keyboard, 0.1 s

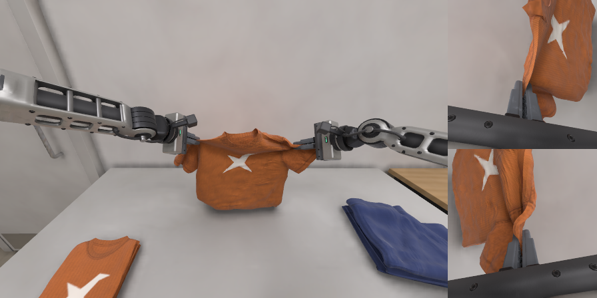R 255 248 512, -51 49 70, 1 -82 58, 3. L -96 228 510, 44 53 73, -2 82 -58, 3. Base. Head 0 27. Camera 1370, 0 45 89, 100 0 0

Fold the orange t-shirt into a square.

R> f10 s10 z3 L> f11 s11 z3
